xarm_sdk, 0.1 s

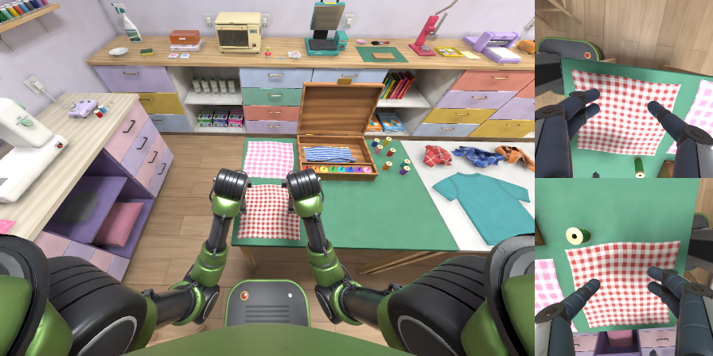R 439 -96 899, 0 0 -100, -100 2 0, 65, tips 0 -42 146, 12 40 147, -12 41 146. L 440 96 899, 0 0 -100, 100 1 0, 65, tips 0 42 145, 12 -40 146, -12 -41 147. Base. Head 0 55. Camera 105 0 1533, 57 0 -82, 0 -100 0
right.set_servo_cartesian([439.4, -95.5, 898.7, 179.8, 0.2, -91.3])
right.set_gripper_position(439)
right.move_thumb(0.0, -41.7, 145.6)
right.move_index(11.5, 40.4, 146.8)
right.move_middle(-11.5, 40.6, 146.5)
left.set_servo_cartesian([439.6, 95.7, 899.4, -179.9, -0.2, 90.4])
left.set_gripper_position(442)
left.move_thumb(0.0, 41.8, 145.5)
left.move_index(11.5, -40.5, 146.3)
left.move_middle(-11.5, -41.1, 146.7)
base.move(0.0, 0.0, 0.0)
head.move(-0.1, 55.1)

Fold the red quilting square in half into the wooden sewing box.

right.set_servo_cartesian([439.3, -98.4, 884.2, 179.8, 0.2, -91.3])
right.set_gripper_position(440)
right.move_thumb(0.0, -41.7, 145.4)
right.move_index(11.5, 41.5, 146.7)
right.move_middle(-11.5, 40.9, 146.5)
left.set_servo_cartesian([441.5, 93.8, 884.9, -179.9, -0.2, 89.9])
left.set_gripper_position(444)
left.move_thumb(0.0, 42.5, 145.4)
left.move_index(11.5, -40.8, 146.4)
left.move_middle(-11.5, -41.3, 147.0)
head.move(-0.1, 55.0)
